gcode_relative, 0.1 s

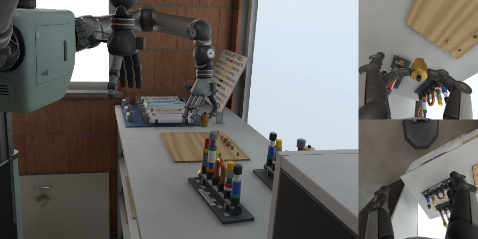R 361 -65 361, 0 0 -100, 0 100 0, 126, tips 0 -75 145, 23 74 147, 0 74 147, -23 74 147. L 528 350 181, 8 -12 -99, 63 77 -5, 27, tips 0 25 129, 23 -77 145, 0 -20 130, -23 -78 145. Base. Camera 711 -1074 573, -18 95 -27, 98 20 4

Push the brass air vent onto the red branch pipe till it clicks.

T2 G91 G1 X4.8 Y-22.4 Z6.3 A-0.3 B0.1 C-3.9 S12.5
